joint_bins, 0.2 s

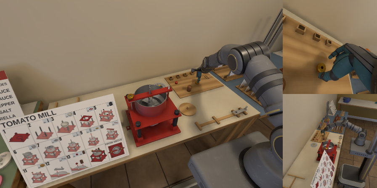R joints 9 66 -16 64 12 15 9, 647 -199 834, 0 1 -100, 87 -50 0, 31, tips 13 9 105, 13 70 106, 5 36 62. Torso joints 590. Base. Camera 41 370 1409, 71 -18 -68, -30 -95 -6

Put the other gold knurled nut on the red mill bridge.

129 137 128 122 127 126 127 78 128 132 128 128 125 128 128 128 128 128 128 128 128
